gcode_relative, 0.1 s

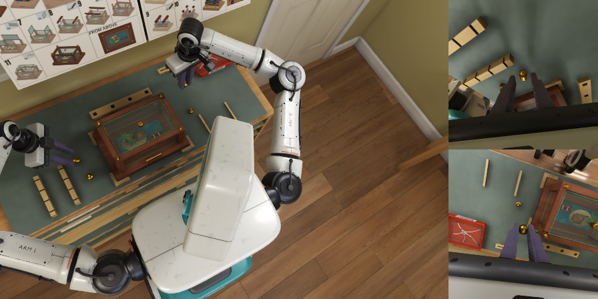R 516 -174 219, 0 0 -100, -21 98 0, 19. L 479 264 63, -13 -40 -91, 95 -30 0, 34. Base. Camera -20 146 1237, 24 -30 -92, -45 -87 17

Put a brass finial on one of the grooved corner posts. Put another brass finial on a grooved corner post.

T1 G91 G1 X0.0 Y0.0 Z0.0 A0.0 B0.0 C0.0 S0.1
T2 G91 G1 X-0.9 Y-3.4 Z-7.3 A0.0 B0.1 C-0.5 S34.0
